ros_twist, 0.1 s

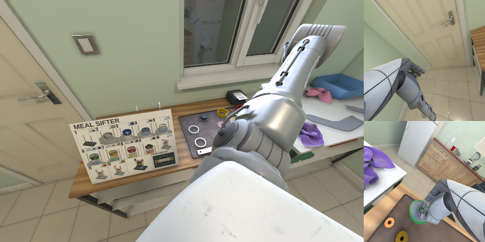R -1 -772 70, 0 0 -100, -82 58 1, 0, tips 17 39 134, 18 62 136, 7 49 68, -11 47 60. L 490 447 372, 0 0 -100, -100 0 0, 104, tips 9 10 133, 25 -112 135, 6 -113 135, -11 -113 131. Base. Head -51 45. Camera 102 -65 625, 44 -55 -71, -78 -62 0

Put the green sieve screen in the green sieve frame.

right_twist: {linear: {x: 0.145, y: 0.086, z: 0.056}, angular: {x: 0.00, y: 0.00, z: 0.00}}
right_gripper: {position: 0.000}
right_thumb: {thumb_x: 0.000, thumb_y: 0.000, thumb_z: 0.000}
right_index: {index_x: 0.000, index_y: 0.000, index_z: 0.000}
right_middle: {middle_x: 0.000, middle_y: 0.000, middle_z: 0.000}
right_ring: {ring_x: 0.000, ring_y: 0.000, ring_z: 0.000}
left_twist: {linear: {x: 0.000, y: 0.000, z: 0.000}, angular: {x: 0.00, y: 0.00, z: 0.00}}
left_gripper: {position: 0.104}
left_thumb: {thumb_x: 0.000, thumb_y: 0.000, thumb_z: 0.000}
left_index: {index_x: 0.000, index_y: 0.000, index_z: 0.000}
left_middle: {middle_x: 0.000, middle_y: 0.000, middle_z: 0.000}
left_ring: {ring_x: 0.000, ring_y: 0.000, ring_z: 0.000}
cmd_vel: {linear: {x: 0.000, y: 0.000}, angular: {z: 0.00}}
head: {pan: 0.00, tilt: 0.00}
